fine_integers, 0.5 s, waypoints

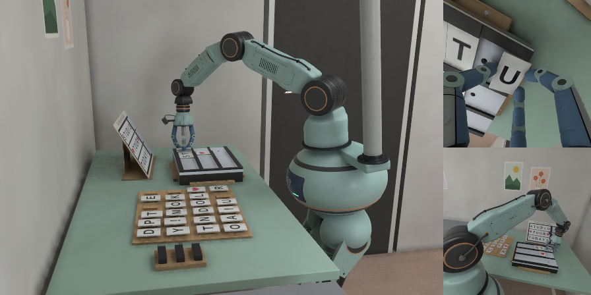R 389 -470 61, 2 12 -99, -9 -99 -12, 38, tips 0 -40 146, 17 11 147, -17 14 148. Base. Camera 612 1329 541, -20 -94 -26, -98 21 0
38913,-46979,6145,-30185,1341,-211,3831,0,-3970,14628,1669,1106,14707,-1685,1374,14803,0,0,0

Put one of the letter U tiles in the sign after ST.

38925,-46983,6149,-30252,1376,-68,4207,0,-4974,14731,1669,906,14707,-1652,832,14675,16,-34,-3
